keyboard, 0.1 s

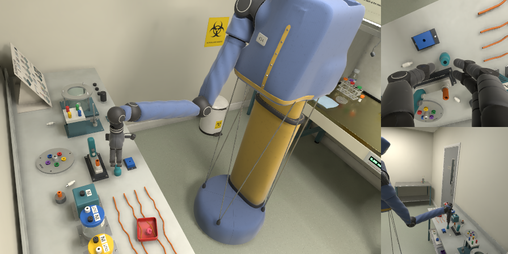R -220 1033 983, 0 100 -2, 9 -2 -100, 40, tips 0 -32 176, 15 30 177, -15 30 177. Base. Camera 1137, 8 62 78, 99 -14 0

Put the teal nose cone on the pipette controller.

> f5 s1 q2 z5
